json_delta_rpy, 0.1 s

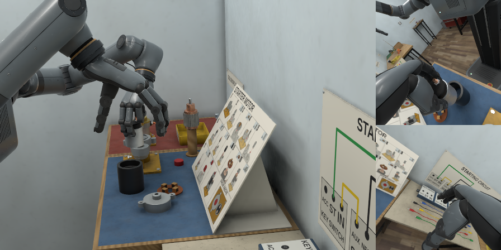R 502 -219 1186, 0 0 -100, 100 0 0, 96, tips 17 -13 122, 29 106 124, 6 107 125, -18 107 121. L 416 248 1027, 0 -1 -100, 26 97 -1, 42, tips 16 -17 123, 26 -77 124, 6 -75 124, -13 -42 56. Base. Camera 675 -1080 1461, -7 95 -31, 100 6 -5

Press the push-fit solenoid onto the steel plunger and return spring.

{"left": {"position": {"x": -1.3, "y": 21.8, "z": 4.4}, "rotation": {"roll": -0.3, "pitch": -0.3, "yaw": -0.6}, "grip": 0.29}}
